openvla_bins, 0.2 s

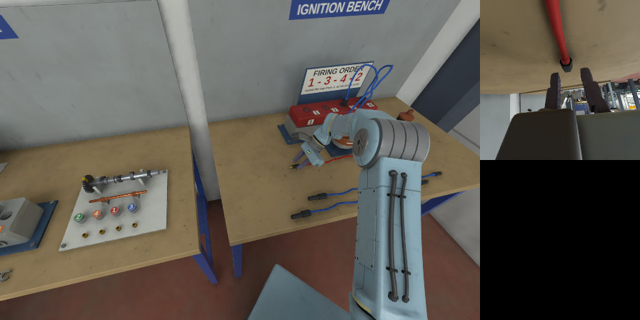R 235 1 787, -55 63 55, 22 74 -63, 29. Base. Camera 631, 0 -65 -76

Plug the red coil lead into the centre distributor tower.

128 134 134 128 128 128 104 128 128 128
